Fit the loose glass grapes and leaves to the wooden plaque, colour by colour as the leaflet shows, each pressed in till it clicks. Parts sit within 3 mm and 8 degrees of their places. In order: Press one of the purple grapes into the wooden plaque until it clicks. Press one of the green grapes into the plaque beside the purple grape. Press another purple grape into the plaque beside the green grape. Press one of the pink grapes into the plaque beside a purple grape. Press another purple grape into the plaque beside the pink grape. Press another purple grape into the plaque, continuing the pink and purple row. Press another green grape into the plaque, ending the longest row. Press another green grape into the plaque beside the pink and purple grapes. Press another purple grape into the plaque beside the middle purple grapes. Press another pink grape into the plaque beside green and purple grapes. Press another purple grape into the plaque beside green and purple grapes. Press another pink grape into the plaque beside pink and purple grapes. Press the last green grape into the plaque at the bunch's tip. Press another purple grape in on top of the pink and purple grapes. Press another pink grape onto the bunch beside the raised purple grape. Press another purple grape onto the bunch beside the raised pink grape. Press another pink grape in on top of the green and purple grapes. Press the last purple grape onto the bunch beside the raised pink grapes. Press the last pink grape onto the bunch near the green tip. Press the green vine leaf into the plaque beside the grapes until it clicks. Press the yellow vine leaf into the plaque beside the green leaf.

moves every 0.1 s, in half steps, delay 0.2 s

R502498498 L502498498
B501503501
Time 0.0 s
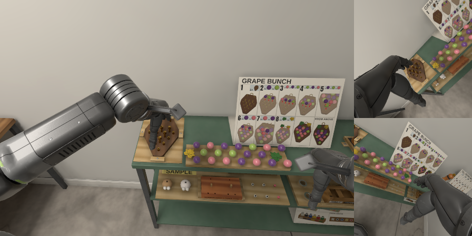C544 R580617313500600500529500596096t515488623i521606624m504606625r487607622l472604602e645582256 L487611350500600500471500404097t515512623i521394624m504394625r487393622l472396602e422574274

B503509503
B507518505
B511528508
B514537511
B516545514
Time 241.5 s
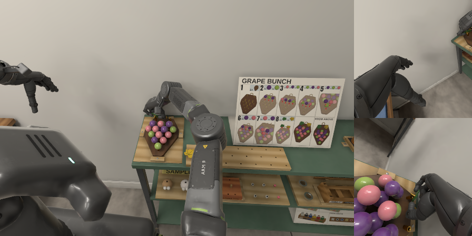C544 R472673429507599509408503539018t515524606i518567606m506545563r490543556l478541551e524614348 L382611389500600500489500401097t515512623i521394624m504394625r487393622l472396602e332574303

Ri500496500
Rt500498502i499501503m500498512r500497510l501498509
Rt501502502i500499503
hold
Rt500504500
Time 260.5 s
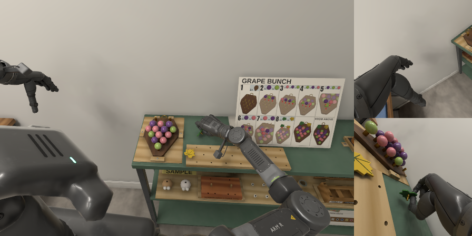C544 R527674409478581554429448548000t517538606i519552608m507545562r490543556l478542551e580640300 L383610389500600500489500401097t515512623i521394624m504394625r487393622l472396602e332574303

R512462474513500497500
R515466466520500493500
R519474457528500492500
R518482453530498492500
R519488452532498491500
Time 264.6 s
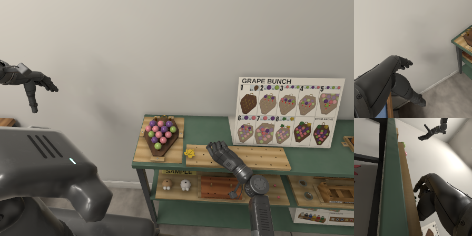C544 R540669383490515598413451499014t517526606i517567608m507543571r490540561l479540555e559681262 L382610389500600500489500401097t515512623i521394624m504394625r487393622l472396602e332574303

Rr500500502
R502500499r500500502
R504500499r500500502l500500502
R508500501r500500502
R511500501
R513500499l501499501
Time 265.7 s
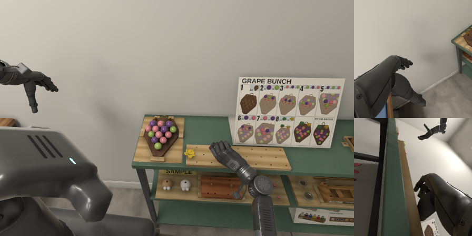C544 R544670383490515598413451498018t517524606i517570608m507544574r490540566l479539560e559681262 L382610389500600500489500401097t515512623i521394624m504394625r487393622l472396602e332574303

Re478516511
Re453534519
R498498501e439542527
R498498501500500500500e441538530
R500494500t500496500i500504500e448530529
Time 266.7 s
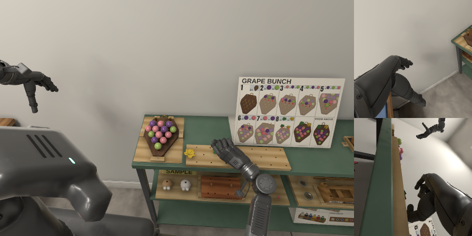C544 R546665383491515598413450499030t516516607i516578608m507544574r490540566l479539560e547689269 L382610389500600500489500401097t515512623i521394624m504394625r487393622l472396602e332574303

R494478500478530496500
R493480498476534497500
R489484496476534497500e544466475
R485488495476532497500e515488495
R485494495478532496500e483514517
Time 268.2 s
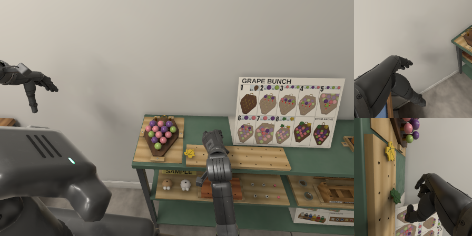C544 R542664380559560553444483581030t516516607i516578608m507544574r490540566l479539560e539691282 L382610389500600500489500401097t515512623i521394624m504394625r487393622l472396602e332574303

R495506504475534495500
R498506504475534495500
R500506506475534498500
R500504506477530498500
R500502506482524497500e497476548
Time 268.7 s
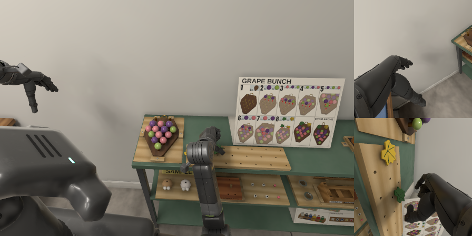C544 R541666380572566521470503595030t516516607i516578608m507544574r490540566l479539560e532689298 L382610389500600500489500401097t515512623i521394624m504394625r487393622l472396602e332574303

R500502503487518498500e513478531
R503500500
hold
hold
hold
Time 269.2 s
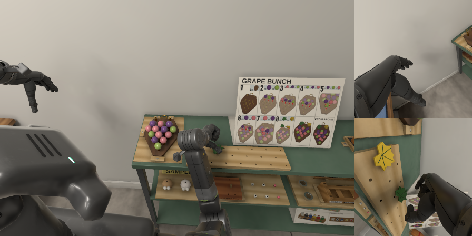C544 R541666380575566501485515598030t516516607i516578608m507544574r490540566l479539560e531684308 L382610389500600500489500401097t515512623i521394624m504394625r487393622l472396602e332574303

hold
hold
R503500497
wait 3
R507512499498494504500t500498502i500502502
R511528498498486510500
R513534497498484513500
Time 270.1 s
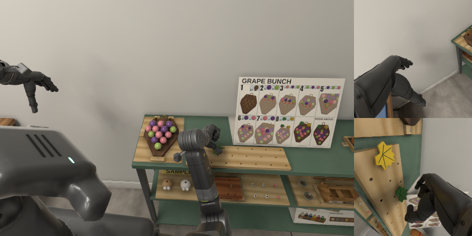C544 R541667380575566502485515598030t516516607i516578608m507544574r490540566l479539560e531684308 L382610389500600500489500401097t515512623i521394624m504394625r487393622l472396602e332574303

R509528498499486511500
R504514499
R503506497
hold
hold
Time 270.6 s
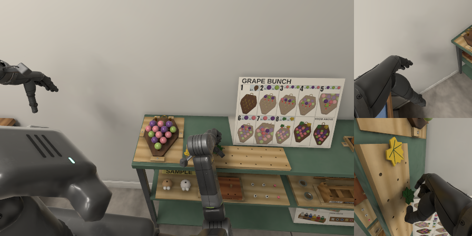C544 R543673380569572508474515596033t516514609i516580610m507544574r490540566l479539560e533687302 L382610389500600500489500401097t515512623i521394624m504394625r487393622l472396602e332574303

hold
R504506499
R508514501
R510518499
R510512499
R507506499
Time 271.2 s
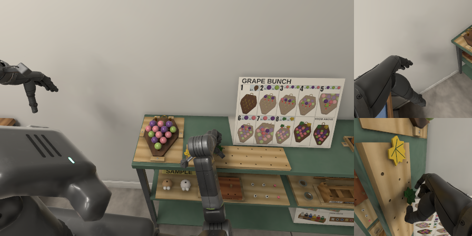C544 R543675380569572508474514596033t516514609i516580610m507544574r490540566l479539560e533687301 L382610389500600500489500401097t515512623i521394624m504394625r487393622l472396602e332574303

hold
hold
Rt500502498i500498498
Rt500502500i500497499l500500499
Rt500502498i500498498
Rt500502500i500498500
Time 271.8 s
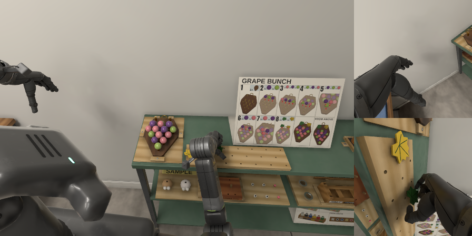C544 R545677380569572508474514596032t516515608i516579609m507544574r490540566l479539560e533688300 L382610389500600500489500401097t515512623i521394624m504394625r487393622l472396602e332574303

Rt500501498i500499499
Rt501506499i501494500
Rt501510499i501489500
Rt500506500i500498500
Rt500502499i501498498m500500499r500500499
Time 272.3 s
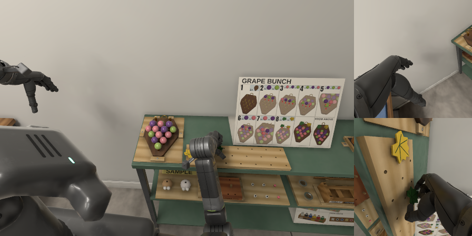C544 R545677380569572508474514596027t516518607i516575608m507544574r490540566l479539559e533688300 L382610389500600500489500401097t515512623i521394624m504394625r487393622l472396602e332574303

R502500499t500504498i501495496m500500497r500500497l500500498
Rt500505498i501492497l501500497
Rm500500497r500500497
Rt501507498i501492498m500500497r500500497l501501497
Rm500500497r500500497
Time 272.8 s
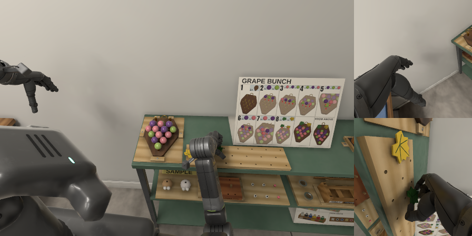C544 R545677380569572508474514596026t516518607i516575607m507544572r490540563l479539557e533688299 L382610389500600500489500401097t515512623i521394624m504394625r487393622l472396602e332574303

Rm500500497r500500497l500500498
Rm500500497r500500497l500500498
R502486499
R502466499m500500497r500501497l500501498
R498436501498496501500
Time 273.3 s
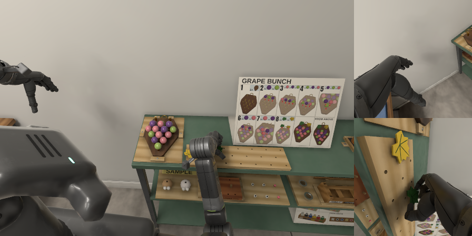C544 R545677380569572508474514596025t517519606i516575607m507544567r490540559l479540553e533688299 L382610389500600500489500401097t515512623i521394624m504394625r487393622l472396602e332574303

R491408505497490505500m500500497
R470408521495484510500m500501498r499501499l500501499
R439434542493478514500
R414466559492474515500e481454570
R400484565492472518500r500502499e499452557
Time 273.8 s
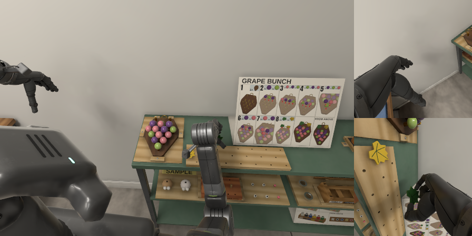C544 R541660383566575511467515593025t517519606i516575607m507545563r490541557l478541551e534681312 L382610389500600500489500401097t515512623i521394624m504394625r487393622l472396602e332574303

R403494565490470519500e509450547
R405498564491468521500e504452544
R403498565493468522500e503450543
R403498565491466523500e505444543
R403496568491466523500e498442544
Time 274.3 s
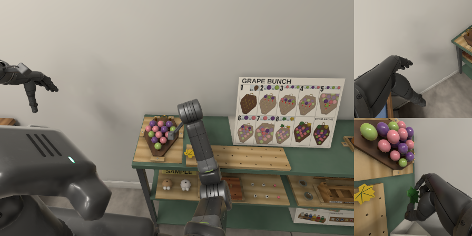C544 R516657399550584519443516580026t517519606i516575607m507545563r490543556l478541551e532669326 L382611389500600500489500401097t515512623i521394624m504394625r487393622l472396602e332574303

R404498567491466523500e491440542
R402498567491466523500e487434543
R403498565493468522500e481428543
R406498566494472521500e459436541
R406498568494474521500
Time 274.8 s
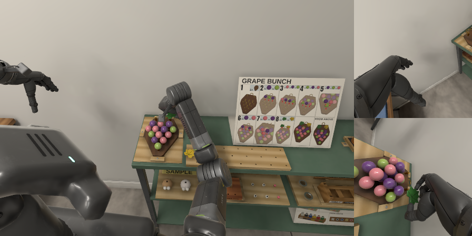C544 R491657416529593522420510560026t517519606i516575607m507545563r490543556l478541551e530654337 L382610389500600500489500401097t515512623i521394624m504394625r487393622l472396602e332574303

R422504554494476518500
R451512535495478515500
R478516517499484511500
R494510505501492507500
hold
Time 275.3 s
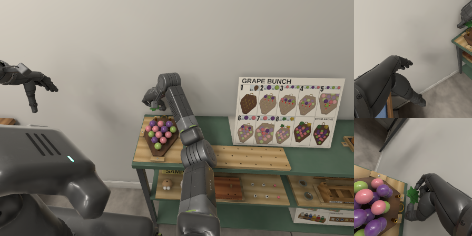C544 R473659429511597520409502542026t517519606i516575607m507545563r490543556l478541551e518640346 L382611389501600500489500401097t515512623i521394624m504394625r487393622l472396602e332574303

hold
hold
R503516497496496498500
R503532497493494498500
R503544497495494497500
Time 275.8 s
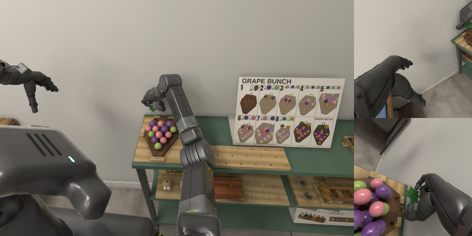C544 R472660430509597521408500540026t517519606i516575607m507545563r490543556l478541551e517640346 L382610389500600500489500401097t515512623i521394624m504394625r487393622l472396602e332574303

R502542496499498498500
R502538496t499507499l500501500
R503530497
R503522497
R502516499
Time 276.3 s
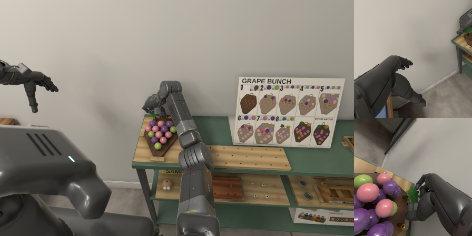C544 R472670429510598518407502537026t516519607i516575607m507545563r490543556l478542551e516643345 L382611389500600500489500401097t515512623i521394624m504394625r487393622l472396602e332574303

R502510499
R500508497
R502504496
hold
hold
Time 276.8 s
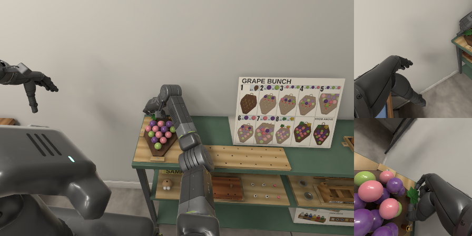C544 R472674429510598518407502537026t515519607i516575607m507545563r490543556l478542551e515645344 L382610389500600500489500401097t515512623i521394624m504394625r487393622l472396602e332574303

hold
Rt501505499i501494499
Rt500502500i500498500
Rt500499500i500501500
Ri500501500
Rt499498500i500502500
Rt499497501i500502500
hold
Rt500499501m500500501r500499501l500500501
Rt501500500i500501501m500499505r500498504l501498503
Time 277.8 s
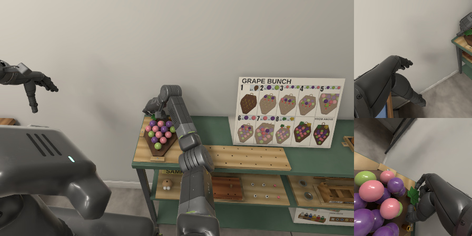C544 R472674429510598518407502537031t515516607i516578607m507545563r490543556l478542551e516645344 L382611389500600500489500401097t515512623i521394624m504394625r487393622l472396602e332574303

R503490497501500504500m500500506r500499503l501497504
R503484497502500506500t501502499i500499500m500499510r500498509l501497508
R502480496502500509500t500503500i500497499m500499507r500499507l500499506
R499480496504500507500t501501499i500498499l500500504
R499484496502500506500t500503499i500496499r500500501l500501500
Rt500500499i500501500r500500501l501500500
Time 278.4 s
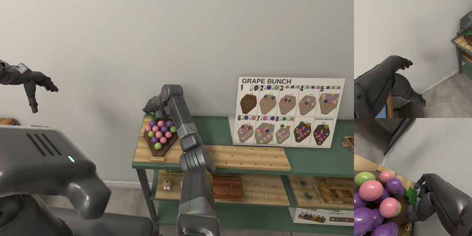C544 R472672429507598519407499537029t516517607i516577608m507544573r490540564l479539559e517646344 L382610389500600500489500401097t515512623i521394624m504394625r487393622l472396602e332574303

hold
Rt500502500i500498501
Rt501508500i501491501
Rt502511500i502488500
Rt502510500i502489500
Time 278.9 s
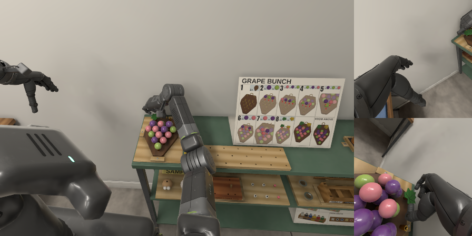C544 R472671429504598520407497537025t516519607i516575608m507543574r490541566l479539559e517646344 L382611389500600500489500401097t515512623i521394624m504394625r487393622l472396602e332574303

Rt501506500i501495500
Ri500497500
Rt500498500i500497499
Rt500503497i501490496m500500498r500500498l500500498
Rt500501500i500499500m499500500r500499500l499500500
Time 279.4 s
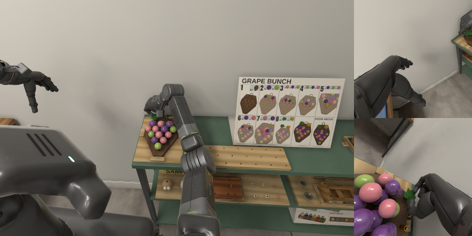C544 R472671429504598520407497537007t518531607i518563608m507543574r490541566l479539559e517646344 L382611389500600500489500401097t515512623i521394624m504394625r487393622l472396602e332574303

R503498497t500504498i500498499r500500499l499500500
Rt500500501i499505502r500500501l500500501
R503504497m500500501
R502512499
R502516499
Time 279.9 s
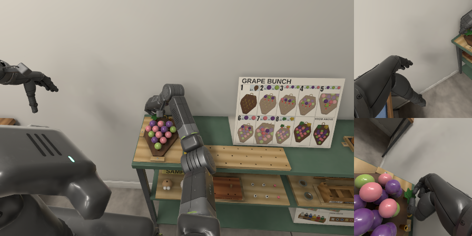C544 R472671429504598520407497537004t518533605i518560607m506543574r490540566l478539559e517646344 L382611389500600500489500401097t515512623i521394624m504394625r487393622l472396602e332574303

R502518499
R502528499t500500501
R503534497
R503534497
Rt500499503i499501503
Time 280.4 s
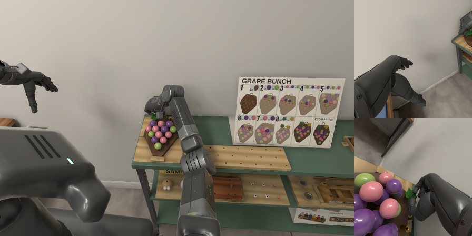C544 R472672429504598521407496537004t517533605i518561606m506543574r490540566l478539559e517647343 L382610389500600500489500401097t515512623i521394624m504394625r487393622l472396602e332573303

Ri500502502
Rt501501501i500499501m500500499r500500499l500500499
Rt501504500i500497500m500500497r500500497l501500497
R503522497t501503500i500498500m500500498r500500498l501500498
R503500497t501498502i500501502l501500500
R505476496t501491503i499507503m500500502r500500502l500500502
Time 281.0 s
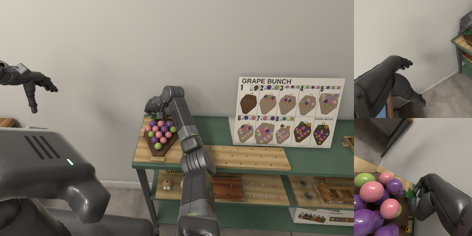C544 R471672429503598521407495537000t517536603i519560605m506543572r490540564l479539558e517647343 L382610389500600500489500401097t515512623i521394624m504394625r487393622l472396602e332574303

R505450496t499484503i498514503
R509424487500502500500t497482503i497518502
R519408470500506500500t498486503i498514502
R538420449498510501500t499491502
R558448426497512500500t500496501e567528476
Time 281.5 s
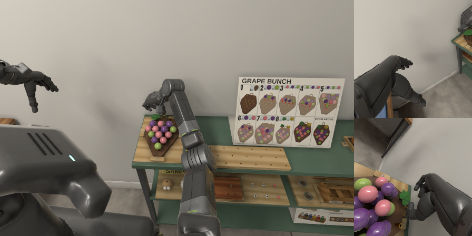C544 R472663428504598519407497538025t516519607i516575609m506543574r490540566l479539559e518644345 L382610389500600500489500401097t515512623i521394624m504394625r487393622l472396602e332574303

R570482407496514501500e594540461
R575498400496516501500e600542450
R572502400496516501500
R572500400493516501500
R572500400493516501500
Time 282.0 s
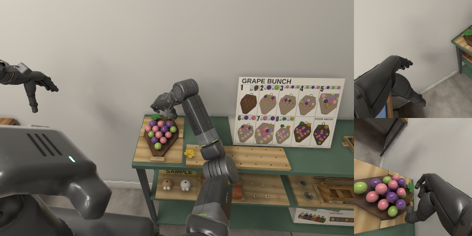C544 R487654409506598518412497548033t515514609i516580610m506543574r490540566l479539559e535650338 L383610389500600500489500401097t515512623i521394624m504394625r487393622l472396602e332574303

R572502400493516501500
R574512402494516500500
R571526404494516500500
R558552423496516501500
R536580450494514502500
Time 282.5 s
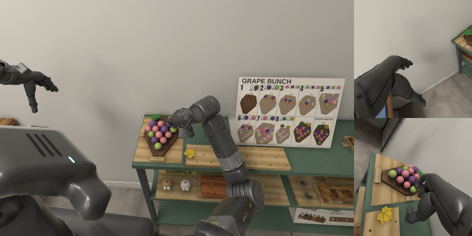C544 R504655385508599514420498560033t515514609i516580610m506543574r490540566l479539559e553658322 L382610389501600500489500401097t515512623i521394624m504394625r487393622l472396602e332574303

R517590477494512502500
R506576492494510500500
R503548497497508500500
R502522499
hold
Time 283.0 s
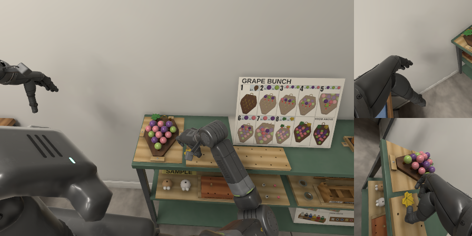C544 R511672376508599509427500568033t515514609i516580610m506543574r490540566l479539559e561668305 L382610389500600500489500401097t515512623i521394624m504394625r487393622l472396602e332574303

hold
hold
R502510499500496500500
R502522499500492500500
R503528497500492500500e497514487
R502524499t500502498i500498498
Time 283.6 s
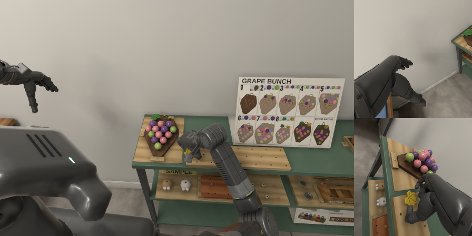C544 R511675376508599509427500568033t515514609i516580610m506543574r490540566l479539559e561669303 L382610389500600500489500401097t515512623i521394624m504394625r487393622l472396602e332574303

R500516497t500503499i500497499
R499508498t500502498i500498498
Rt501507499i501494500
R500504500t502511499i501489500
Rt502511500i501488500
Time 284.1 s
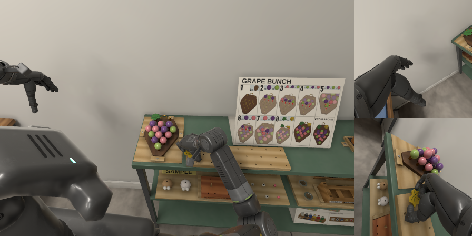C544 R511680376508599509425500566029t515516607i516577608m506543574r490540566l479539559e560672301 L382610389500600500489500401097t515512623i521394624m504394625r487393622l472396602e332574303

Rt500501499i500499498
R502502499t500503499i501496497m500500497r500500498l500500498
Rt500506498i501494496r500500497
Rm500500497l501500497
Rt500507499i501492498m500500497r500500497
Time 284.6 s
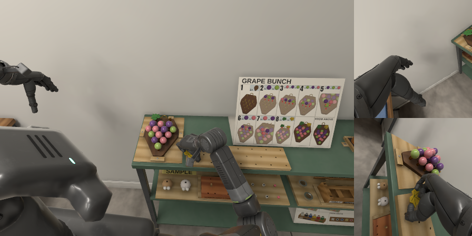C544 R511680376508599509425500566025t516518606i516575608m506543572r490540565l479539558e560672301 L382610389500600500489500401097t515512623i521394624m504394625r487393622l472396602e332574303

Rt501507499m500500497r500500497l501501498
R500498500m500500497l501501498
Rm500500497r500500497l500500498
Rm500500497l500500498
hold
